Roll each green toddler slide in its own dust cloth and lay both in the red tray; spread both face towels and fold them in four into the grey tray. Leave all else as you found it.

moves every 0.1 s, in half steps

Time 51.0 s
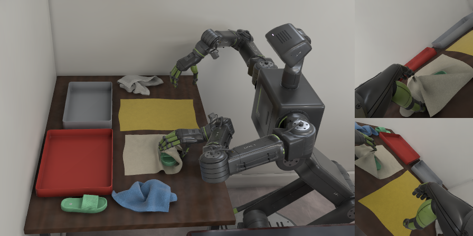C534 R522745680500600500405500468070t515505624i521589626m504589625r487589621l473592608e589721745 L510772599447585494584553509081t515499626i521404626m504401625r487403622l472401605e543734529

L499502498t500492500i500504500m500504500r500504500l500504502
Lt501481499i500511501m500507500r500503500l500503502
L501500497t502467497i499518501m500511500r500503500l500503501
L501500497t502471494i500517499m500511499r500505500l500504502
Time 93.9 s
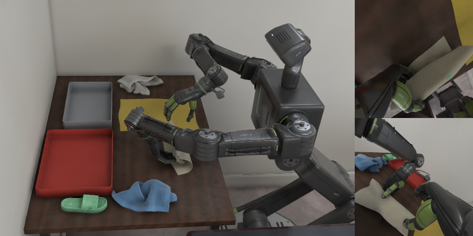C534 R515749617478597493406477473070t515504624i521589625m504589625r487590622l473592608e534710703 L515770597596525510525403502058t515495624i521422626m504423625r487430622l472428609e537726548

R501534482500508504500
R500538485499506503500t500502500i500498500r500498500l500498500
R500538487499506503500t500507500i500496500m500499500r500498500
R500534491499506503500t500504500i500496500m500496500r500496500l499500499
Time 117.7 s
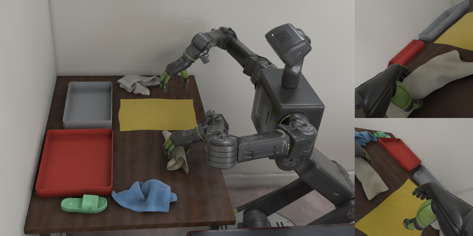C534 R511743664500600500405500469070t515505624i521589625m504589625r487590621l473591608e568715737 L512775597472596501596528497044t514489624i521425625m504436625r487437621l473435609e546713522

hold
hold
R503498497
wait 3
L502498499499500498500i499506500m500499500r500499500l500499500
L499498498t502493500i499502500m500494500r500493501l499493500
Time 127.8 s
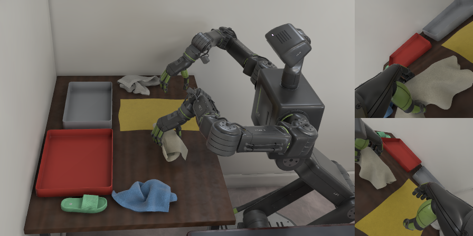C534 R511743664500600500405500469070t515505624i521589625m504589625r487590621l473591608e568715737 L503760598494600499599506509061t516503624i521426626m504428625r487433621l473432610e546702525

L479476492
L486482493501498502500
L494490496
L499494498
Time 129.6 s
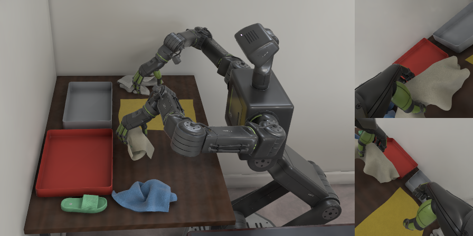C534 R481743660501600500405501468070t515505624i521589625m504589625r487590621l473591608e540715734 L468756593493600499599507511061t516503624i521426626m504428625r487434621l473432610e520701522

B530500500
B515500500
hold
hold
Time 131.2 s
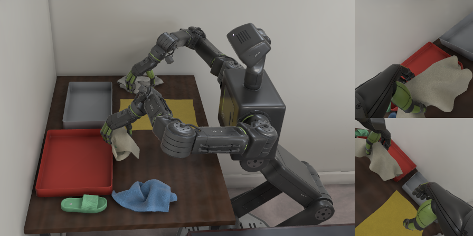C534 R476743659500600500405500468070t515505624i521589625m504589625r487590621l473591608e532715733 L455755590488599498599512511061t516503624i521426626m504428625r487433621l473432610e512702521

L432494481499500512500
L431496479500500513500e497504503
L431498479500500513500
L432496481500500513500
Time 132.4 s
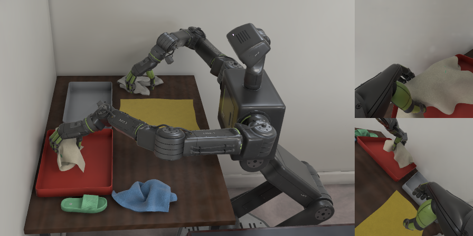C534 R476743659500600500405500468070t515505624i521589625m504589625r487590621l473591608e532715733 L410758579465594496593535510061t516503624i521426626m504428625r487434621l473432610e506713530

L484502494
hold
L502498499
hold
hold
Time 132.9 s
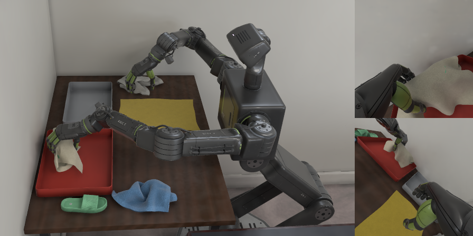C534 R476743659500600500405500468070t515505624i521589625m504589625r487590621l473591608e532715733 L408759579463593496592537510061t516503624i521426626m504428625r487433621l473432610e505714531

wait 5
L501496497
L494492496501500502500
L488488497501500506500
L483490497500500509500
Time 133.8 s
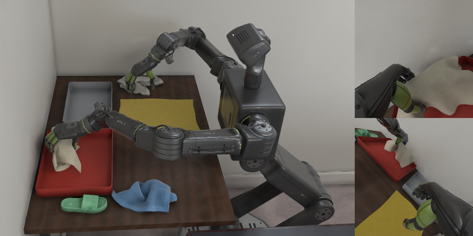C534 R476743659500600500405500468070t515505624i521589625m504589625r487590621l473591608e532715733 L406758579462592496592538510061t516503624i521426626m504428625r487433621l473432610e505715532

L483492497500500509500
L490500498
L499510498
L504520498501500497500
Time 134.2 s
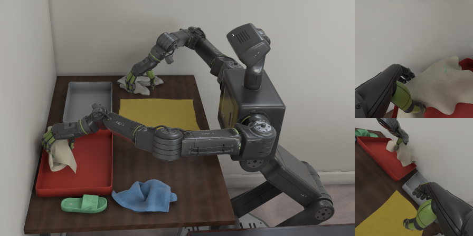C534 R476743659500600500405500468070t515505624i521589625m504589625r487590621l473591608e532715733 L403759578458591496590542510061t516503624i521426626m504428625r487434621l473432610e505716533

L507526497500500496500
L511524499500500491500
L513520500501500488500
L514518502503500488500
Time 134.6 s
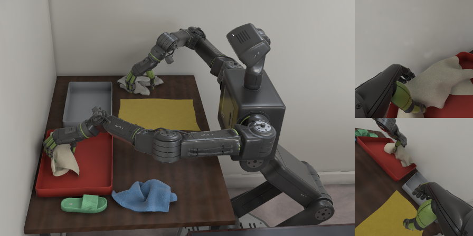C534 R476743659500600500405500468070t515505624i521589625m504589625r487590621l473591608e532715733 L405764578463593496592537510061t516503624i521426626m504428625r487434621l473432610e505718533

L517520499501500488500
L517520499500500487500e498498505
L518518501502500486500
L516516501502500486500
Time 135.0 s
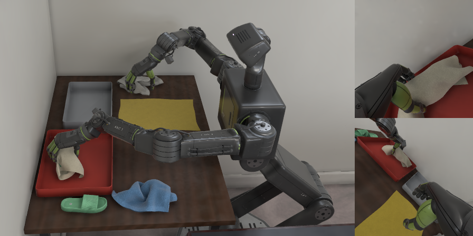C534 R476743659500600500405500468070t515505624i521589625m504589625r487590621l473591608e532715733 L408769579473596497596527510061t516503624i521426626m504428625r487434621l473432610e504718533

L517520499501500484500
L517518499501500484500
L515516500501500484500
L513514500502500486500
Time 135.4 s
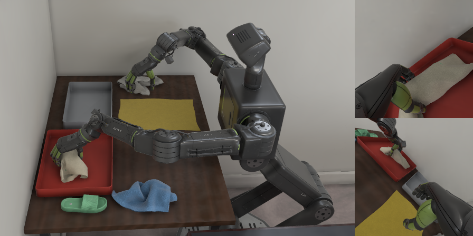C534 R476743659500600500405500468070t515505624i521589625m504589625r487590621l473591608e532715733 L412774579485599498598515511061t516503624i521426626m504428625r487434621l473432610e504720535

L512508501502500490500
hold
L504500498
hold
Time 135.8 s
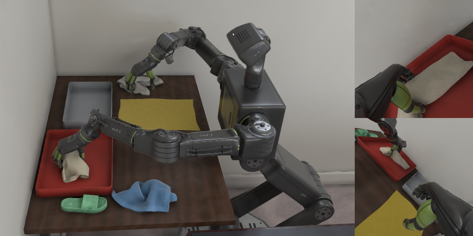C534 R476743659500600500405500468070t515505624i521589625m504589625r487590621l473591608e532715733 L413775579490599499599511511061t516503624i521426626m504428625r487433621l473432610e504720535

hold
Lr500501500
Lt500483501i500505499m501500500r500496500l499496500
Lt499488501i500494500m500491500r500487501l499485501
Lt499491500i500487500m500485500r500484501l500482500
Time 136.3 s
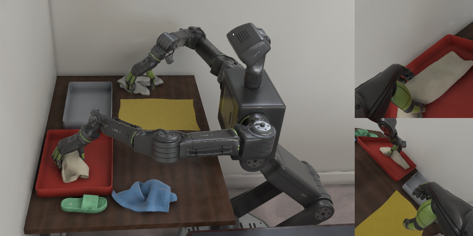C534 R476743659500600500405500468070t515505624i521589625m504589625r487590621l473591608e532715733 L413776579490599499599510511062t515500624i521423626m504424626r487428622l472425610e504720535

Li499488499m500487499r500486500l501484498
Lt500497500i499492499m500492500r500490499
L504496498i500497500m500497500r500494499l500497499
Lt500501500i500501500
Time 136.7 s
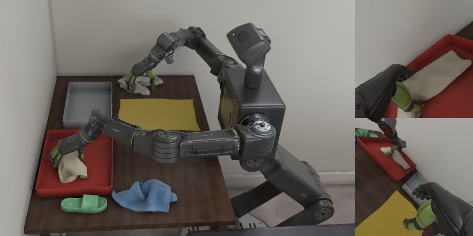C534 R476743659500600500405500468070t515505624i521589625m504589625r487590621l473591608e532715733 L414776579490599499599511511068t515494624i521411625m504411625r487413622l473410609e504720535

Lt500503500i500499500m500498500r500496500l500497499
hold
hold
hold
Lt500503500i500497500m500497500r500497500l500498499
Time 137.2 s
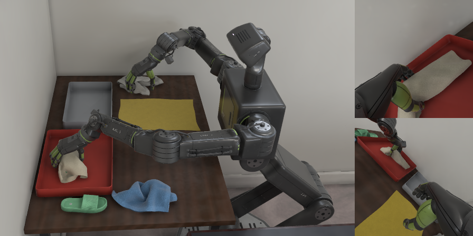C534 R476743659500600500405500468070t515505624i521589625m504589625r487590621l473591608e532715733 L414776579489599499599511511072t515497624i521409625m504409625r487409622l473407608e504720535

hold
L504498498r500498500l500499500
Ll500499500
Lt500503500i500497500m500497500r500497500l500498499
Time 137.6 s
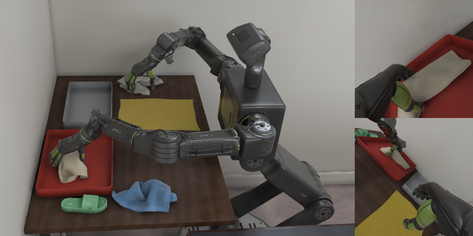C534 R476743659500600500405500468070t515505624i521589625m504589625r487590621l473591608e532715733 L414776579489599499599511511077t515499624i521407625m504407625r487406622l472405607e504720535

hold
Lr500498500
hold
Lt500503500i500497500m500497500r500497500l499494498
hold
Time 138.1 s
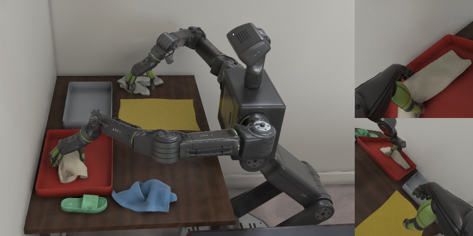C534 R476743659500600500405500468070t515505624i521589625m504589625r487590621l473591608e532715733 L414776579489599499599511511085t515503624i521403625m504403625r487403622l473405607e504720535

L504496498m500498500r500498500
hold
Lt500502500i500498500m500497500r500498500l500498499
L502498499
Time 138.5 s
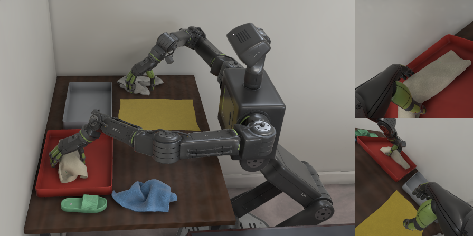C534 R476743659500600500405500468070t515505624i521589625m504589625r487590621l473591608e532715733 L414775579489599499599511511090t515506624i521400625m504401625r487400622l472401605e504720534

Lm500498500
hold
L504498498t501502500i500499500m500499500r500498500l500499499
hold
Li500499500
Ll501501501
hold
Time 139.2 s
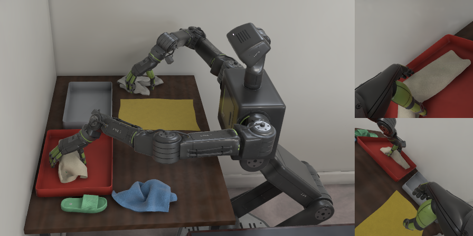C534 R476743659500600500405500468070t515505624i521589625m504589625r487590621l473591608e532715733 L414775579489599499599511511096t515509624i521398625m504398625r487397622l472399604e504720534

Ll500501501
Ll499499499
hold
hold
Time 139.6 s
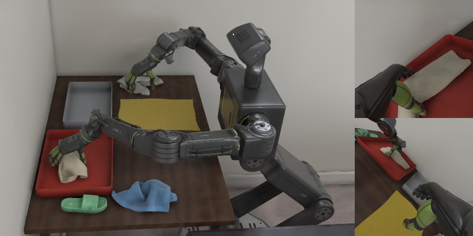C534 R476743659500600500405500468070t515505624i521589625m504589625r487590621l473591608e532715733 L414775579489599499599511511096t515509624i521398625m504398625r487397622l472401605e504720534

L502480499m500499500
L504462498i500499500r500499500
L504446498
L505438497i500501500e505464497
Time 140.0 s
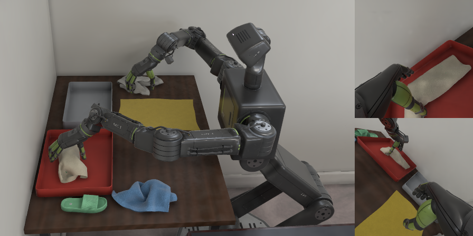C534 R476743659500600500405500468070t515505624i521589625m504589625r487590621l473591608e532715733 L414767579489599499599511511096t515509624i521397625m504397625r487397622l472401605e504717534

L508442494i500501500
L514452487t500499500i500501500r500502500l500498499
L522460470501502497500i500501500m500502500
L529464454t500498500m501500500r500503500l500499499
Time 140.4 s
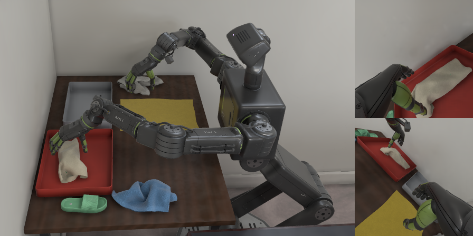C534 R476743659500600500405500468070t515505624i521589625m504589625r487590621l473591608e532715733 L418757575490600499599510510094t515508624i521399625m504398625r487398622l473401605e506711530

L536474439t500494501i500504501m500501500
L539480436501502497500t500497500i500503500m500503500r500503500l499500500
L537488437t500495501i500503500m500502500e531490442
L535496442501502497500t499500500m500504500r500502500l499499500e534492445
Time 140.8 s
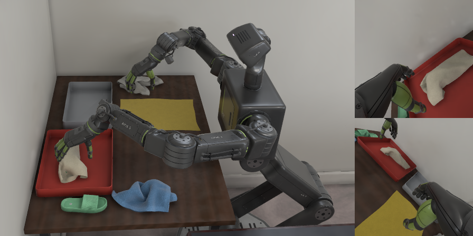C534 R476743659500600500405500468070t515505624i521589625m504589625r487590621l473591608e532715733 L425754563491600499599509509087t515503625i521403626m504400625r487401622l472404606e513708516

L535500442t500496500i500501500m500501500
L534500440499502498500t500499499i500502500m500504500r500502500
L535500438499502498500t500498500m500501500
L536502439501502497500i500502500m500504500r500503500l500502501
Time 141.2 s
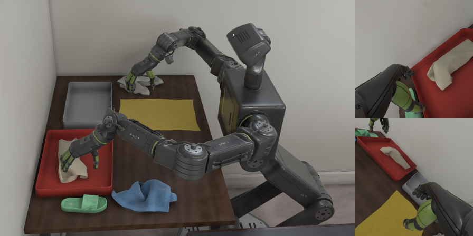C534 R476743659500600500405500468070t515505624i521589625m504589625r487590621l473591608e532715733 L432754550492600499599508508082t515501624i521405626m504403625r487403622l472403606e521709504

L535502442501502497500t500496500m500501500
L533504443501502497500t500499500i500502500m500504500r500503500l500503501
L530506445501502497500t500497500m500501500e537502465
L529508447t499500500i500502500m500503500r500502500
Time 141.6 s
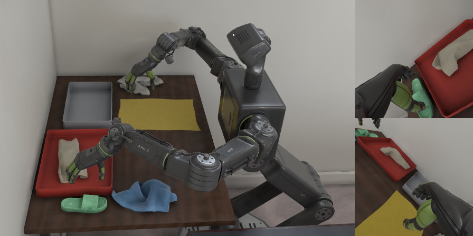C534 R476743659500600500405501468070t515505624i521589625m504589625r487590621l473591608e532715733 L439756536494600500600506506076t515498625i521407626m504406625r487406622l472406607e530710495

L527516453499502498500t500496500m500501500
L523524459t500501500i500499500m499500500r500501500
L516528468t500496500i500502500m500501500r500501500
L512526479t500501500i500501500
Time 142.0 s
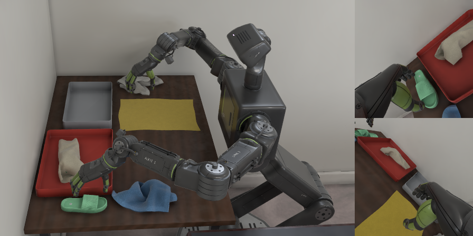C534 R476743659500600500405500468070t515505624i521589625m504589625r487590621l473591608e532715733 L444762528495600500600505505073t515496625i521408626m504408625r487408622l472406607e536713489

L507514490
L503504497
hold
hold
L499504503
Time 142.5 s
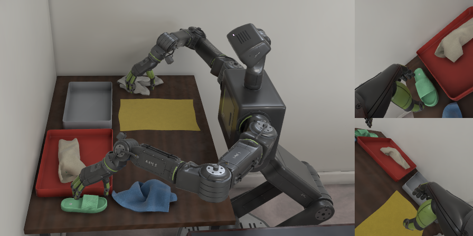C534 R476743659500600500405500468070t515505624i521589625m504589625r487590621l473591608e532715733 L444763527495600500600505505074t515497625i521408626m504408625r487408622l472406607e537714488

L496510506t500501500l500501501
L494518507499500503500t500496500i500502500m500501500
L494524507t500499500m500502500r500502500l501502501
L498528505501500502500t500497500
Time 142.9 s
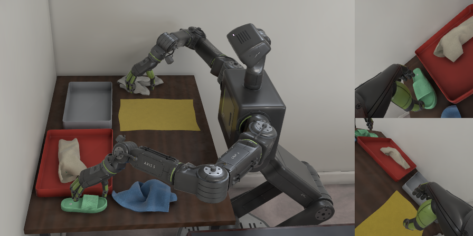C534 R476743659500600500405500468070t515505624i521589625m504589625r487590621l473591608e532715733 L443766528494600499600506505071t515496625i521409625m504409625r487408622l472407608e536716489

L500528500t500502500i500499500m499500500
L500524500t500497500i500502500m500501500
L502518499t500502500i500499500m501500500
L503508501t500496500i500502500m500502500
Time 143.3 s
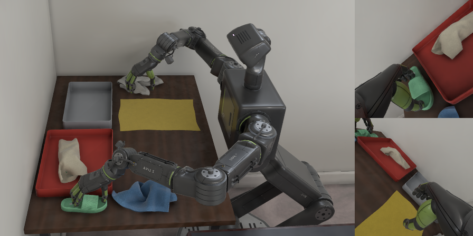C534 R476743659500600500405500468070t515505624i521589625m504589625r487590621l473591608e532715733 L442773529493600500600507505069t515495625i521411626m504410625r487410622l473408608e535718489

Lt500501500i501500500m500501500
hold
hold
Lt500497500i500505500m500505500r500505500l500505501
Lt500497500
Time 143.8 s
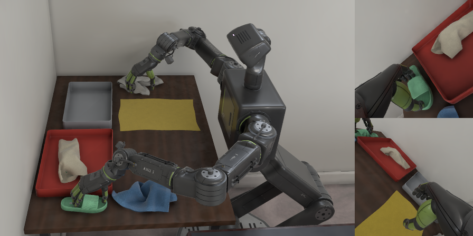C534 R476743659500600500405500468070t515505624i521589625m504589625r487590621l473591608e532715733 L442773529493600500600507505068t515495625i522412626m504412625r487411622l473410609e535718489

Lm500505500r500505500l500505500
Lt500497500i500505500m500505500r500505500l500505500
Li500505500m500505500r500505500l500505500
Lt500497500i500505500m500505500r500505500l500505500
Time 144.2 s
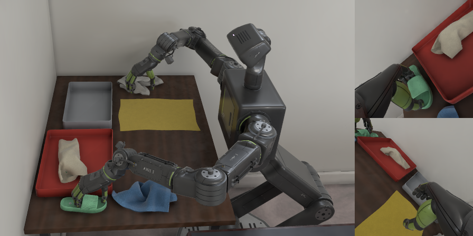C534 R476743659500600500405500468070t515505624i521589625m504589625r487590621l473591608e532715733 L442773529493600500600507505058t515492625i521419626m504419625r487418622l473417609e535718489

Lt500497500i500505500m500505500r500505500l500505500
Lt500496500i500505500m500505500r500505500l500505500
Li500505500m500505500r500499500l500505500
Lt500496500i500506500m500505500r500498500l500505500
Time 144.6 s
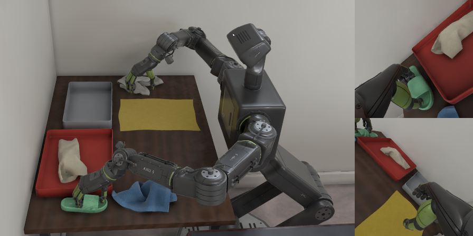C534 R476743659500600500405500468070t515505624i521589625m504589625r487590621l473591608e532715733 L442773529493600500600507505048t515488625i521425626m504425625r487422622l473424609e535718489

Lt500495500i500506500m500505500l500505500
Lt500495500i500506500m500505500l500505500
Lt500499500i500501500m500505500l500505500
Lm500505500l500505500
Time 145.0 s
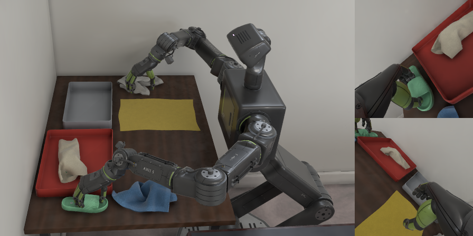C534 R476743659500600500405500468070t515505624i521589625m504589625r487590621l473591608e532715733 L442773529493600500600507505041t515486625i521429626m504431626r487420622l473430609e535718489

Lm500506500l500505500
Lt500494499i499504499m500500499r500501500
Lt500489499i499506499m500500499
Lt501485498i500508499m500501499r500502500
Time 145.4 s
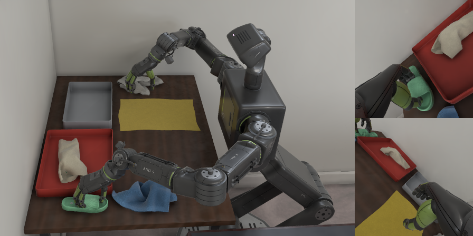C534 R476743659500600500405500468070t515505624i521589625m504589625r487590621l473591608e532715733 L442773529493600500600507505039t515486625i521429625m504433625r487420622l473435609e535718489

hold
Li500509498m500504499r500502500l500501500
hold
Lr500502499
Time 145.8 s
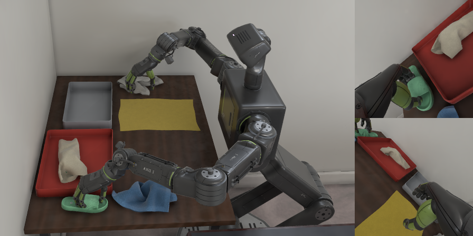C534 R476743659500600500405500468070t515505624i521589625m504589625r487590621l473591608e532715733 L442773529493600500600507505037t515484624i521430625m504433625r487422622l472436609e535718489

hold
L502492499
L502484499e502490499
L502474499e499482503
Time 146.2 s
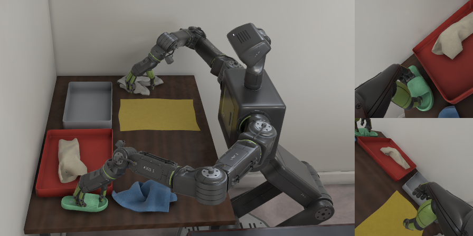C534 R476742659500600500405500468070t515505624i521589625m504589625r487590621l473591608e532715733 L442771529493600500600507505037t515484625i521430625m504434625r487423621l472436609e535718489

L502464499
L502458499500502500500
L502454499500506500500
L504458500500508500500
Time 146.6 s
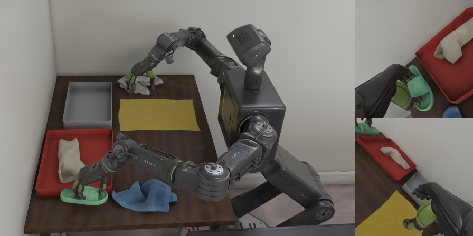C534 R476743659500600500405500468070t515505624i521589625m504589625r487590621l473591608e532716733 L442763528493600500600507503037t515484625i521430625m504434625r487423621l472436609e536714489

L509458500500512500500
L514458502500514500500
L519458502499512498500
L518464501501510497500
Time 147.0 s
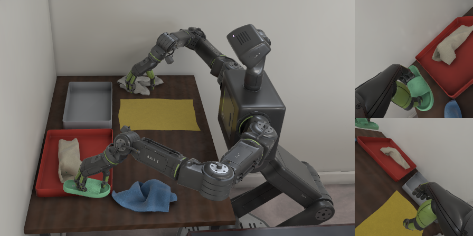C534 R476743659500600500405500468070t515505624i521589625m504589625r487590621l473591608e532716733 L445754529494600500600506494037t515484625i521430625m504434625r487423621l473436609e538712488

L513472500502508499500
L510484502500506500500
L505492502
hold
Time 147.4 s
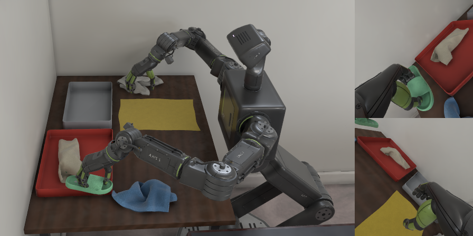C534 R476743659500600500405500468070t515505624i521589625m504589625r487590621l473591608e532716733 L447752529495600501599505490037t515484625i521430625m504434625r487423621l472436609e540711487

hold
hold
B496500500
B485500500
B469500499
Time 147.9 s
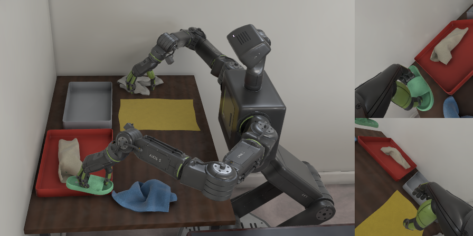C534 R477743659501600500405501468070t515505624i521589625m504589625r487590621l473591608e535716733 L448753529495600501599505490037t515484625i521430625m504434625r487423621l472436609e542711488

B456500499
B448500499
B445500499
B449500499
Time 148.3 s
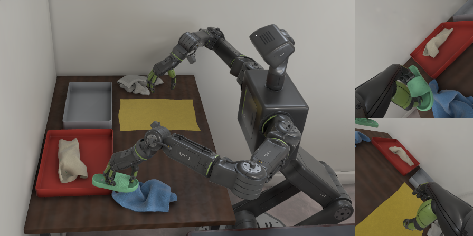C534 R498742662500600500405500469070t515505624i521589625m504589625r487590621l473591608e556716736 L468751532494600501599506490037t515484625i521430625m504434625r487423621l472436609e564711490

B459500499
B474500499
B490500499
hold
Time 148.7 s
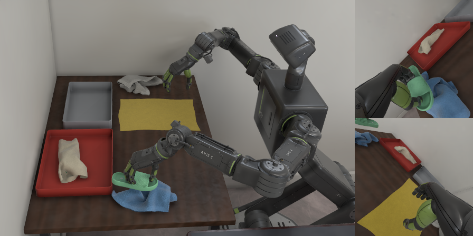C534 R514742664500600500405500469070t515505624i521589625m504589625r487590621l473591608e569716737 L484751534494600501599506489037t515484625i521430625m504434625r487423621l473436609e575711492

hold
hold
hold
hold
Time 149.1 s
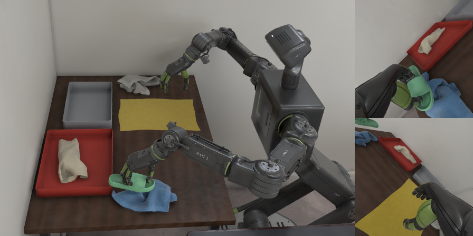C534 R512743664501600500405501469070t515505624i521589625m504589625r487590621l473591608e568716737 L482752534495600501599505489037t515484625i521430625m504434625r487423621l473436609e575711492

hold
L500498500
hold
hold
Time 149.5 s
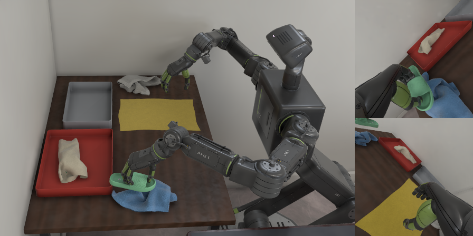C534 R512743664500600500405500469070t515505624i521589625m504589625r487590621l473591608e569716737 L482752534495600501599505489037t515484625i521430625m504434625r487423621l473436609e575711492

R498502496500502500500t500498500i500501500m500501500r500501500l500501500
R495508494500504500500t500496500i500504500m500504500r500504500l500503499
R489518490501506502500
R485526487499506503500t500495500i500505500m500505500r500505500l499505498
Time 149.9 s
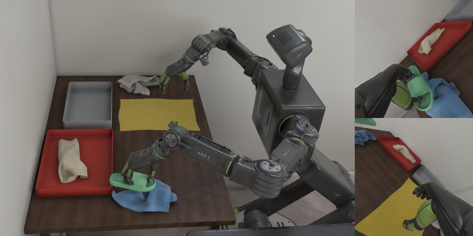C534 R511745663500600500404500472076t515501624i521592625m504592625r487593621l473593608e567716736 L482752534495600501599505489037t515484625i521430625m504434625r487423621l473436609e575711492

R484530483498508501500
R484530483498508501500t500495500i500504500m500505500r500505500l500504498
R484534483499508503500
R484536485501508502500t500496500i500505500m500505500r500504500l500504498
